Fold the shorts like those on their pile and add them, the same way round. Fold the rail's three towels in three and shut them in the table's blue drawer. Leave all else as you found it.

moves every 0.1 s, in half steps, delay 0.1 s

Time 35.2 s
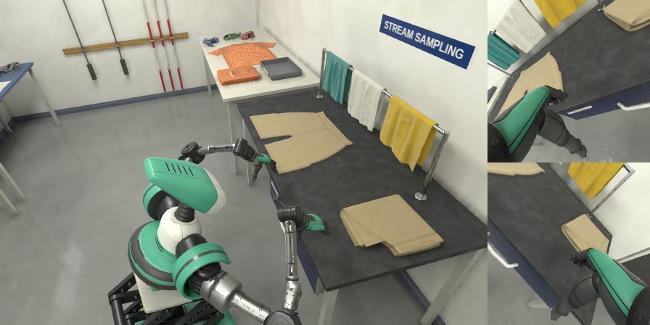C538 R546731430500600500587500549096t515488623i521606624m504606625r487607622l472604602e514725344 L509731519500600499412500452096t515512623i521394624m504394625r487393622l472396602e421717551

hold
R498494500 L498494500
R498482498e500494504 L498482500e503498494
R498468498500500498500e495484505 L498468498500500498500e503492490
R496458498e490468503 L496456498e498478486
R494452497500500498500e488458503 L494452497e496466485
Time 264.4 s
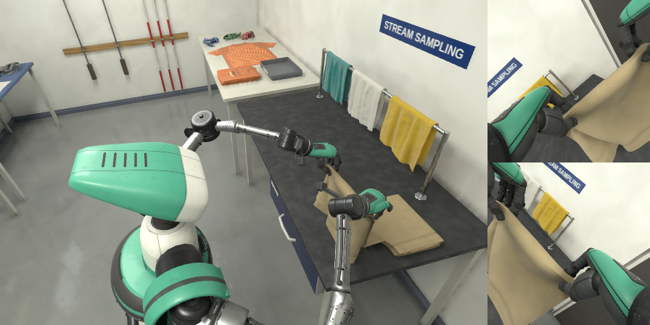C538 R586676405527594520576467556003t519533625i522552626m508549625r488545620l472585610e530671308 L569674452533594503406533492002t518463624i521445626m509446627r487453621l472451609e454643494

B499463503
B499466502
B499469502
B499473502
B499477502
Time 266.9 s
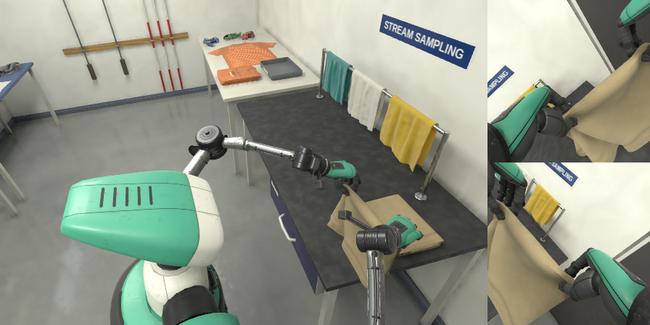C538 R594676381526594520575467558003t519533625i522552626m508549625r488545620l472585610e541671281 L577674427533594503406533491002t518463624i521445626m509446627r487453621l472451609e462643465

hold
hold
hold
B501497502
B502492508
B503486515
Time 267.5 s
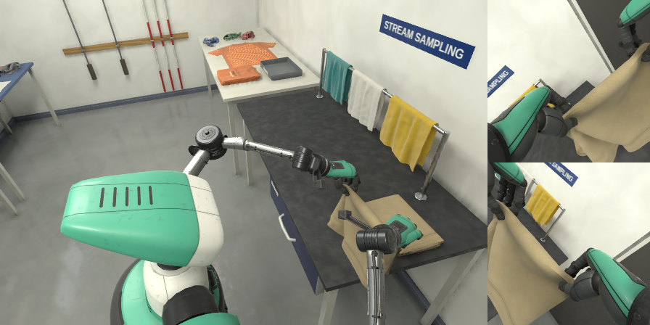C538 R594676381526594520574467558003t519533625i522552626m508549625r488545620l472585610e541671281 L577674428533594503406534491002t518463624i521445626m509446627r487453621l472451609e462643465

B505479521
B508472528
B510466535
B511460541
B512455546
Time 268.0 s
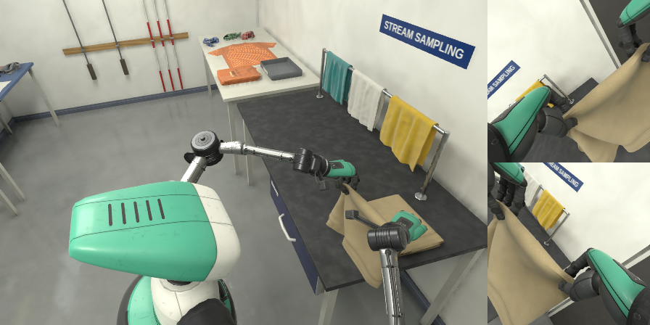C538 R599676384524594523569467565003t520533625i522552626m508549625r488545620l472585610e554671280 L577674429533594507408534482003t518463624i521445626m509446627r487453621l472451609e460643457

B514450551
B516445556
B518440561
Rt501543477 B519437565
B520434568
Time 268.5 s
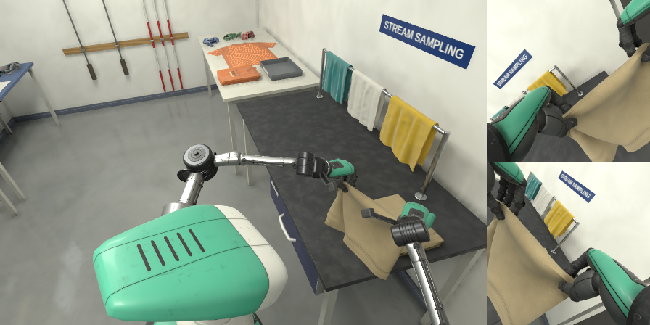C538 R607676393519594527554467577003t520533625i522552626m508549625r488545620l472585610e583671281 L576674432531594513413534464003t518463624i521445626m509446627r487453621l472451609e456643437

B521431570
B522429572
B522429574
B523428575
B523427575
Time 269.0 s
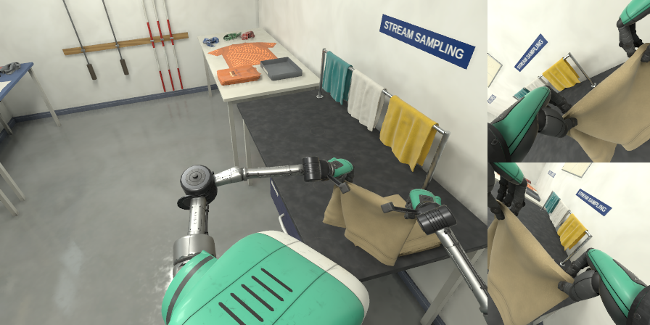C538 R615676406512594531533467589002t521533625i522552626m508549625r488545620l472585610e620671292 L576674436526594521425533442003t518463624i521445626m509446627r487453621l472451609e458643411

R500500502 B522428574
B521430572
B521431570
B521433568
B519437565
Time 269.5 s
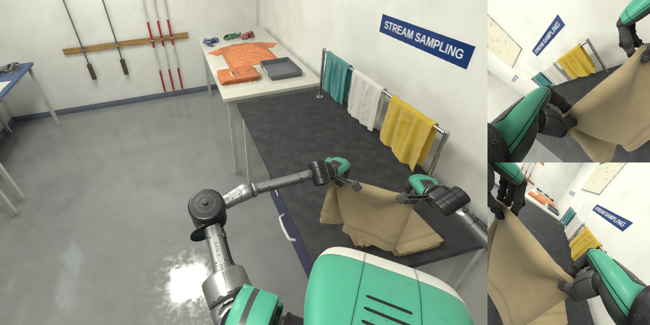C538 R620676422503594533508467594002t522533625i522552626m508549625r488544620l472585610e654671312 L573674440520594527443534425003t517463624i521445626m509446627r487452622l472451609e467643384

B518441562
B516444557
B515448552
B513454547
B512460542
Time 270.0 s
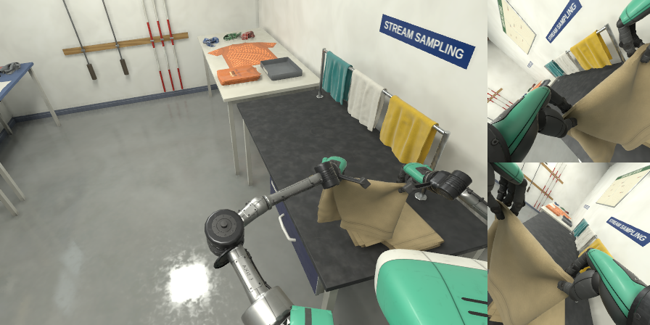C538 R621676435496594533488467594002t522534625i522552626m508549625r488544620l472585610e677671336 L571674443514594530460533415003t517463624i521445626m509446627r487452622l472451609e479643365

B509465536
B507471529
B506478522
B504485515
B502491509
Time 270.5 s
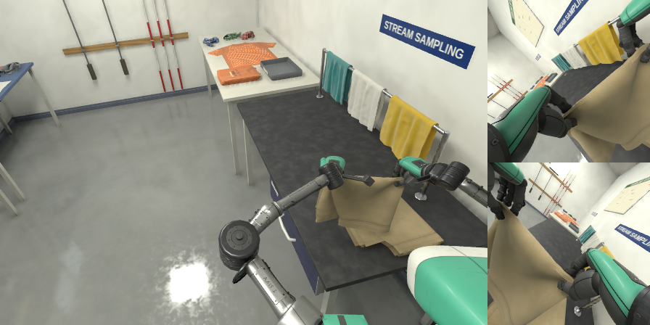C538 R620676441492594532478467592002t523534625i522552626m508549625r489544619l472585610e688671351 L570674445510594532470533411003t517463624i521445626m509446627r487452622l472451609e487643356

Rt499542477
hold
hold
hold
hold
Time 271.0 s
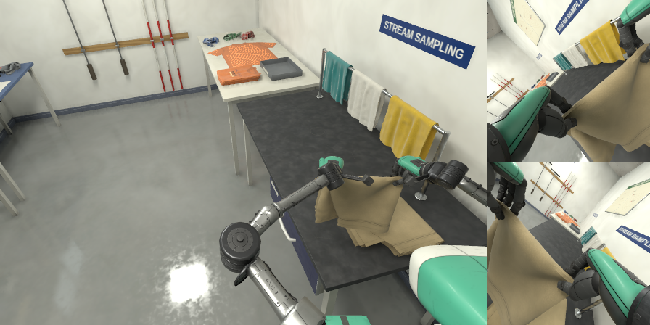C538 R619676442492594532477467592002t523534625i522552626m508548625r489544619l472585610e689671353 L569674445510594532471533410003t517463624i521445626m509446627r487452622l472451609e489643355

hold
hold
hold
hold
hold
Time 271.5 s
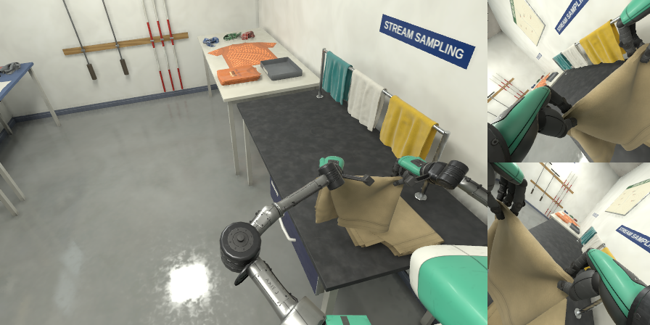C538 R619676442492594532477467592002t523534625i522552626m508548625r489544619l472585610e689671353 L569674445510594532471533410003t517463624i521445626m509446627r487452622l472451609e489643355

hold
hold
hold
hold
hold
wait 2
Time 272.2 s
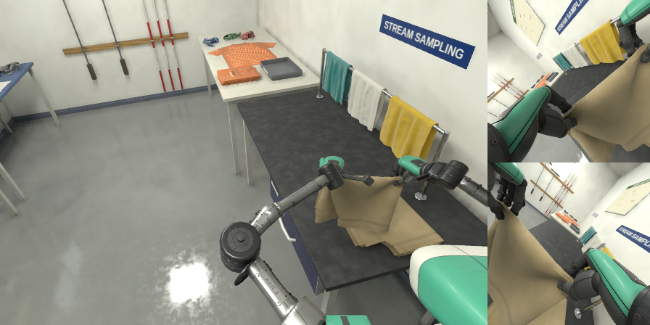C538 R619676442492594532477467592002t523534625i522552626m508548625r489544619l472585610e689671353 L569674445510594532471533410003t517463624i521445626m509446627r487452622l472451609e489643355

hold
B502499501
B507497502
B514495504
B522492507
B528489509
B532487510
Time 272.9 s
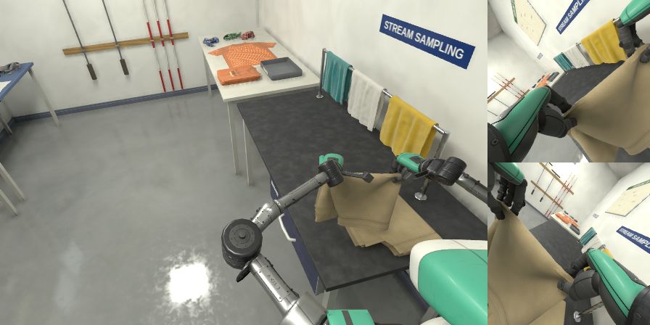C538 R619675447492594532476467591002t523534625i522552626m508548625r489544619l472585610e691671359 L569674449510594532472534410003t517463624i521445626m509446627r487452622l472451609e490643359

B534487510
B534488510
B531489510
B526490508
B520492506
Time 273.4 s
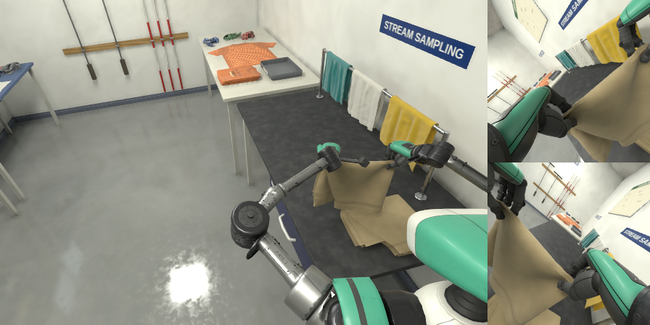C538 R621676466491594532473467590002t523534625i522552626m508548625r489544619l472585610e695671380 L571675466509594532475533409003t517463624i521445626m509446627r487452622l472451609e494643372

R501496494 B512495504
hold
hold
hold
hold
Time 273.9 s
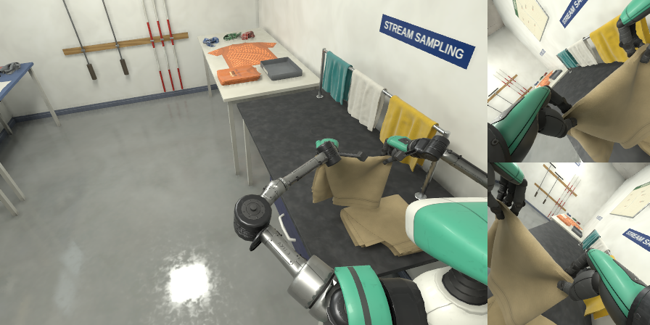C538 R621676471490594532472467590002t523534625i522552626m508548625r489544619l472585610e696671387 L571674471508594532476533409003t517463624i521445626m509446627r487452622l472451609e496643377

hold
hold
hold
hold
hold
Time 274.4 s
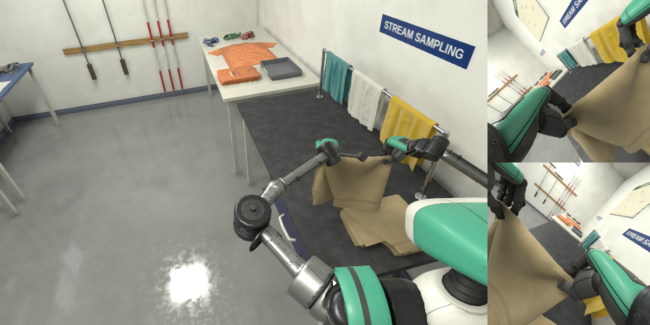C538 R621676472490594532472467590002t523534625i522552626m508548625r489544619l472585610e696671387 L571675471508594532476533409003t517463624i521445626m509446627r487452622l472451609e496643377

hold
hold
hold
hold
hold
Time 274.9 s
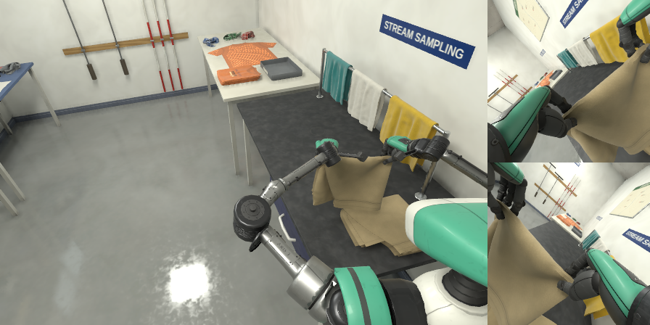C538 R621676471490594532472467590002t523534625i522552626m508548625r489544619l472585610e696671386 L571674471508594532476533409003t517463624i521445626m509446627r487452622l472451609e496643377

hold
hold
hold
hold
hold
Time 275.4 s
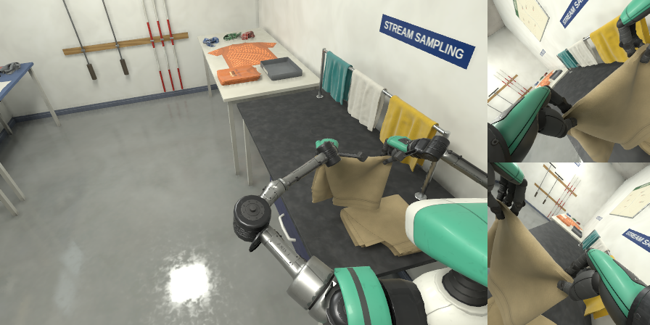C538 R621676471490594532472467590002t523534625i522552626m508548625r489544619l472585610e696671386 L571674471508594532476533409003t517463624i521445626m509446627r487452622l472451609e496643377

hold
hold
hold
hold
hold
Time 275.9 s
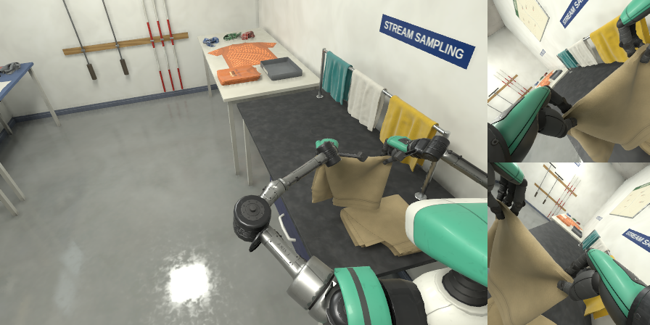C538 R621676471490594532472467590002t523534625i522552626m508548625r489544619l472585610e696671386 L571674471508594532476533409003t517463624i521445626m509446627r487452622l472451609e496643377

hold
hold
hold
hold
hold
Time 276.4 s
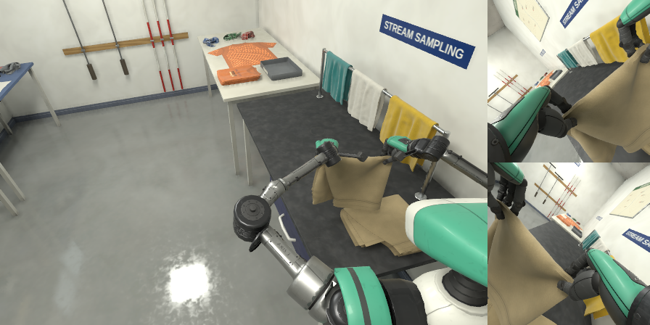C538 R621676471490594532472467590002t523534625i522552626m508548625r489544619l472585610e696671386 L571674471508594532476533409003t517463624i521445626m509446627r487452622l472451609e496643377

hold
hold
hold
hold
hold
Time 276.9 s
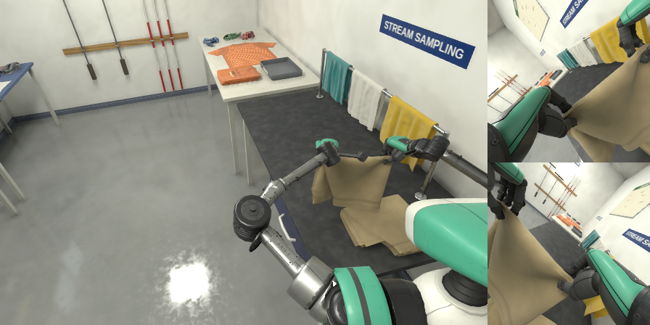C538 R621676471490594532472467590002t523534625i522552626m508548625r489544619l472585610e696671386 L571674471508594532476533409003t517463624i521445626m509446627r487452622l472451609e496643377

hold
hold
hold
hold
hold
